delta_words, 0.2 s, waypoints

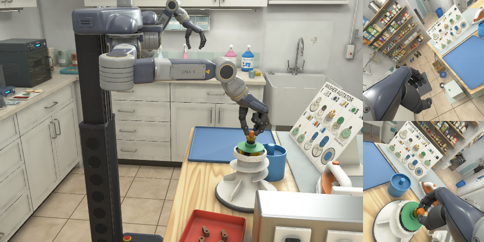R 224 396 1006, 0 100 0, 97 0 25, 14, tips 13 32 124, 23 61 125, 5 60 125, -10 43 56, -22 42 51. L 70 229 1782, 0 100 0, -99 0 11, 40, tips 15 -19 124, 21 -74 125, 4 -75 125, -12 -75 122, -27 -77 109. Base. Camera 635, 0 34 94, 100 0 0

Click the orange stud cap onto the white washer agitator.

R left 1 up 1 away 1 tipaway 0 open 5t500497500i500503500m500503500r500500500l501499501 L left 1 tipaway 0 open 1t500500500i500501500m500499500r500500500l500500500 B500500500
